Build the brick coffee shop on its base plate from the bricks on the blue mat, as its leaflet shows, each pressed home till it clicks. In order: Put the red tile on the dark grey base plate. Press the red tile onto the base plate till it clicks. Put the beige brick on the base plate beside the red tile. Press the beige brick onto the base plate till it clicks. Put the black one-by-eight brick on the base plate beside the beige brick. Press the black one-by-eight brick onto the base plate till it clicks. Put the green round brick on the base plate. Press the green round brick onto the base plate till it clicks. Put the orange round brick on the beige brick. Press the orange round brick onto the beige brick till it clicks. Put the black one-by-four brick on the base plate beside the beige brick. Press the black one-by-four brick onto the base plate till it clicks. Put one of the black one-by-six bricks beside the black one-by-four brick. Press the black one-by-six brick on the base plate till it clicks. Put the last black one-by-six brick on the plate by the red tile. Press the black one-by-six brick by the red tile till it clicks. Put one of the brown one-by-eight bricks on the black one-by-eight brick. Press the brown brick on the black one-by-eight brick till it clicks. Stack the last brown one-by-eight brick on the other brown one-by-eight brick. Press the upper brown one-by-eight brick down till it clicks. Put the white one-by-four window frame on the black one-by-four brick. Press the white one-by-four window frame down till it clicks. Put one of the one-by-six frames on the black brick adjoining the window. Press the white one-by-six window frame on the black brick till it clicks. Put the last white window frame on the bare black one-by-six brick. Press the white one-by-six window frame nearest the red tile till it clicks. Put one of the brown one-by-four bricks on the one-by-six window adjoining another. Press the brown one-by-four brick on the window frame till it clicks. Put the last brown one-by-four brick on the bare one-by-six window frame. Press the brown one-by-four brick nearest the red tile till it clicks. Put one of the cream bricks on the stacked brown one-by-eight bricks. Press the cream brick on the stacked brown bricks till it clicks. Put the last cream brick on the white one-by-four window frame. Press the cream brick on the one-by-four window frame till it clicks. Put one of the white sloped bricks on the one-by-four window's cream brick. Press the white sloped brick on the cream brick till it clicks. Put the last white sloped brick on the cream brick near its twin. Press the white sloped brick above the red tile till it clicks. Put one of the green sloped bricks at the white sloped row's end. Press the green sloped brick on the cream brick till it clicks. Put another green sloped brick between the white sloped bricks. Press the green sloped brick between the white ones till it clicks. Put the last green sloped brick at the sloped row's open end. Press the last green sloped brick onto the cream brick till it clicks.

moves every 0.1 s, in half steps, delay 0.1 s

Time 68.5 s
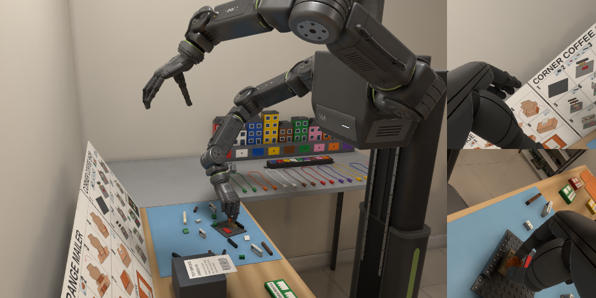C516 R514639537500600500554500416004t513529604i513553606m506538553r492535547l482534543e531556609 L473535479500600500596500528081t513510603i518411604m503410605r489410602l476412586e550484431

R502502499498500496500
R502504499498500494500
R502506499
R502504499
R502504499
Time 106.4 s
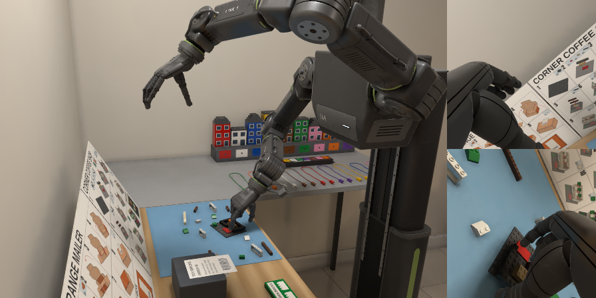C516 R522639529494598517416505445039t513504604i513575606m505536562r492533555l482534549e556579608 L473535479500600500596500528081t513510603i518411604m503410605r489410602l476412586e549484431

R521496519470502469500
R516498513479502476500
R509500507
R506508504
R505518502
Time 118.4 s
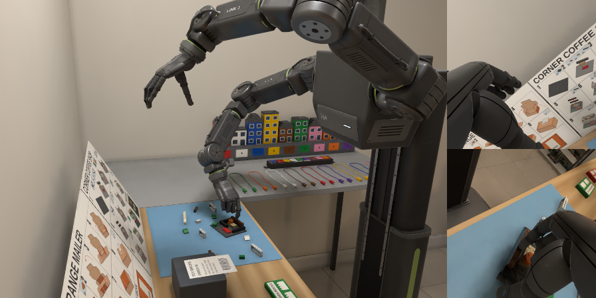C516 R514638545504599514556509417036t513505605i513570604m505536562r492534555l482533550e528552608 L474535479500600500596500528081t513510603i518411604m503410605r489410602l476412586e549484431

R498516505i499508501
R502504504i499509501
R503492501i499509501
R504484500r501500500
R506484498i499507500
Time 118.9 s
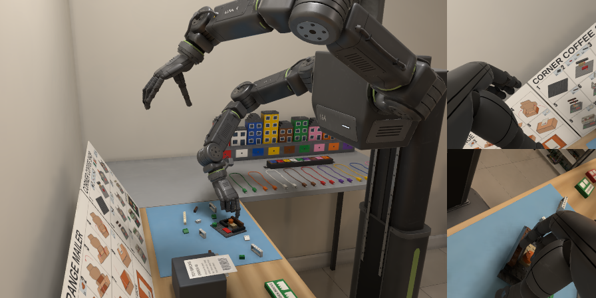C516 R513638545504599515556510418040t513504605i513575606m505536562r491534555l482533550e528552609 L473536479500600500596500528081t513510603i518411604m503410605r489410602l476412586e549485431

hold
Ri500497500
Ri501495500
hold
Ri500498500
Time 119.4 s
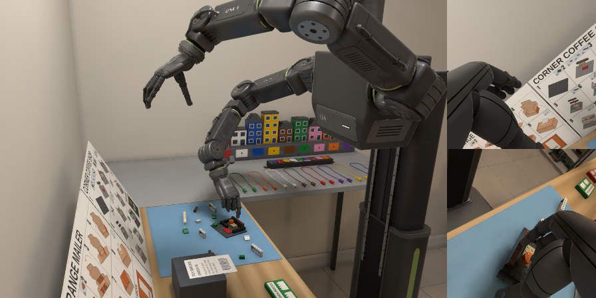C516 R514636545503599516556512418040t513503605i513576606m505536562r492534555l482533550e528551610 L474535479500600500596500528081t513510603i518411604m503410605r489410602l476412586e550484431

hold
R501498493t500495500i500505500
R496494471498504501500t500490500i500510500
R487492445496510502500i500510499
R480492411493516503500t500494499
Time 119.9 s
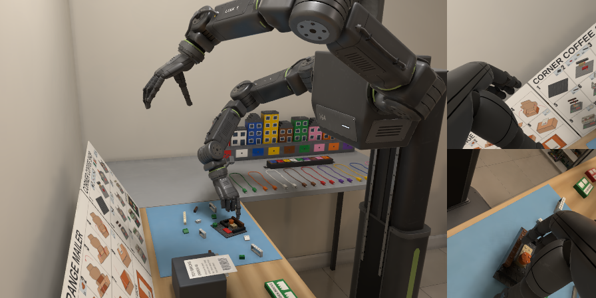C516 R513636543503599516555511417051t513496605i513582606m505536562r492534555l482533550e528551609 L474535479500600500596500528081t513510603i518411604m503410605r489410602l476412586e550484431

R474494387491520504500
R470496374489522505500e461526429
R470498369489524505500
R470500367490524507500
R470502367490526507500
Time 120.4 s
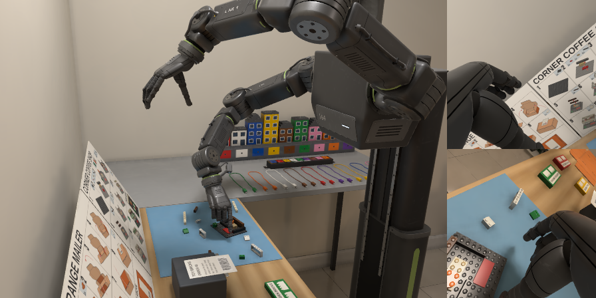C516 R507635519503600509541507409056t513493604i513586605m505536562r492534555l482533550e521556597 L473535479500600500596500528081t513510603i518411604m503410605r489410602l476412586e550484431

R470508367489526505500
R472514373489524505500
R477524390489520505500e489530413
R483528414492516506500
R489522448
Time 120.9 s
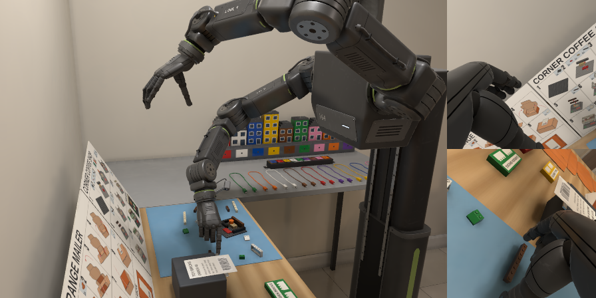C516 R500638493501600502526501403056t513493604i513586605m505536562r492534555l482533550e516563578 L473535479500600500596500528081t513510603i518411604m503410605r489410602l476412586e550484431

R496512476
hold
hold
R503500501
hold
hold
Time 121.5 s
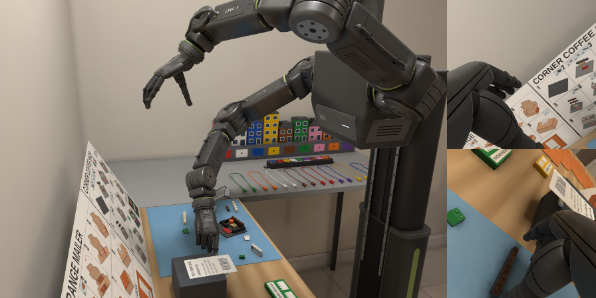C516 R499641488500600500523500403056t513493604i513586605m505536562r492534555l482533550e516565573 L473535479500600500596500528081t513510603i518411604m503410605r489410602l476412586e550484431

hold
hold
R501500502
hold
hold
R503498501
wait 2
R504508500t500507500i500493500
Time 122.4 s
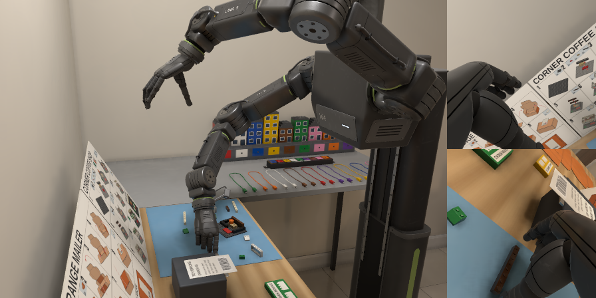C516 R499641489500600500523500403056t513493604i513586605m505536562r492534555l482533550e516565573 L473535479500600500596500528081t513510603i518411604m503410605r489410602l476412586e550484431

R506516499
R506520499t500506500i500494500
R504514500t500506500i500494500
Rt500507500i500493500
hold
